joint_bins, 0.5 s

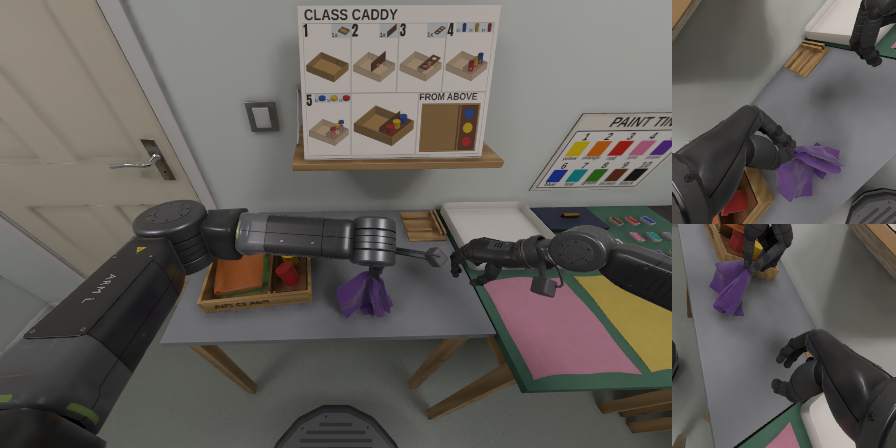R joints 72 83 -84 113 96 -40 -22, 413 -320 122, 4 3 -100, 70 71 5, 25, tips 15 27 125, 24 66 125, 6 67 125, -10 40 66, -21 39 60. L joints 82 7 -90 104 46 -87 83, 418 -97 144, -5 2 -100, -97 25 5, 0, tips 14 -36 126, 25 -48 125, 6 -51 125, -10 -43 56, -22 -41 51. Torso joints 297. Base. Head 0 42. Camera 94 -3 611, 72 0 -70, 0 -100 0

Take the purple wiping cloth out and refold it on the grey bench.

128 128 128 128 128 128 128 65 128 128 128 128 128 128 128 128 128 128 128 128 128 128 128 121 124 126 92 125 151 106 0 128 128 128 128 128 128 128 128 128 128 128 128 128 128 128 128 128 128 128 128 128
